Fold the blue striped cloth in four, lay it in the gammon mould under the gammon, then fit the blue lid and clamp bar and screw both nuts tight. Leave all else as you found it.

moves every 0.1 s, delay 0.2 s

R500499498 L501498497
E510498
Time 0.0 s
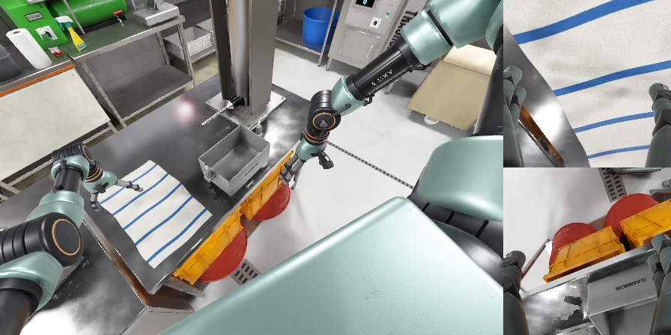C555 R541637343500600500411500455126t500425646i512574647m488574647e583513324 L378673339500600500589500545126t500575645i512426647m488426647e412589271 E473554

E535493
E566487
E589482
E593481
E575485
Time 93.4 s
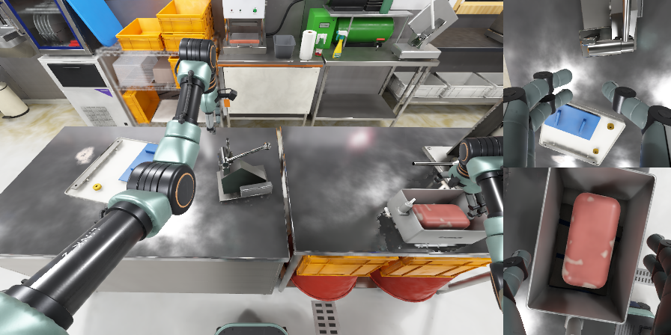C549 R662641342536593505535491407126t500427646i512573647m488573647e617598264 L469608389500599517501517401030t500524645i512477647m488477647e457582307 E500549

R478475514494458508500
R478475514496458507500
R480476513496460507500
R487484508497474505500
hold
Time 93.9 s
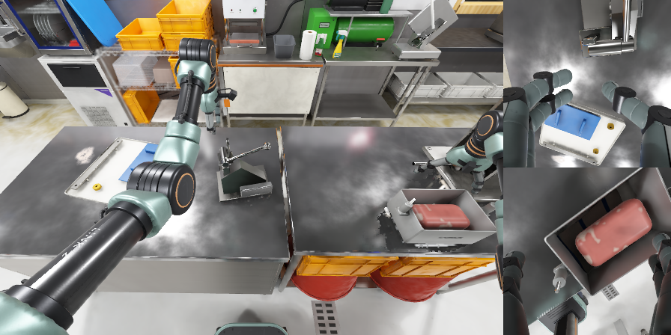C549 R651629351515598513591492459126t500425646i512574647m488574647e617593271 L469608389500599517501517401030t500524645i512477647m488477647e457582307 E500549

hold
R499499498
hold
hold
B501501503
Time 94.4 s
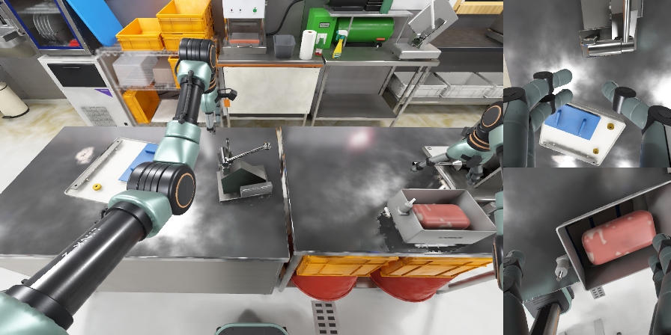C549 R650628352512598513594493466126t500425646i512574647m488574647e616592272 L469608389500599517501517401030t500524645i512477647m488477647e457582306 E500549

B503505511
B505511522
B508518535
B511523546
B513528555
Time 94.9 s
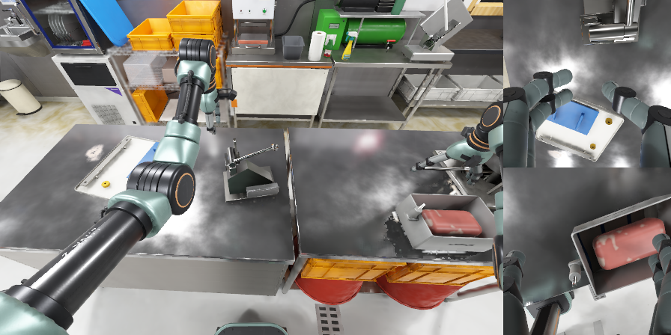C549 R649628352512598513594494466126t500425646i512574647m488574647e614592273 L468608389500599517501517401030t500524645i512477647m488477647e455582307 E500549

B514532564
B515535571
B517538576
B517539579
B517539579
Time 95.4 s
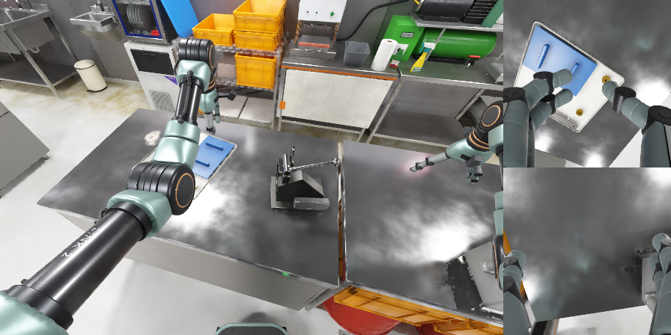C549 R649628352512598513594493466126t500425646i512574647m488574647e619592267 L469608389500599517501517401030t500524645i512477647m488477647e461582306 E500549

B516539578
B516537573
B515535570
B514531562
B512526554
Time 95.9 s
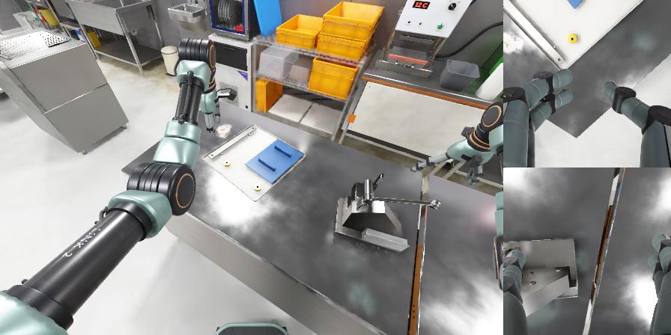C549 R650628351512598513594493466126t500425646i512574647m488574647e620592267 L469608388500599517501517401030t500524645i512477647m488477647e462582306 E500549

B510521544
B507515532
B505510521
B502504510
B505503511
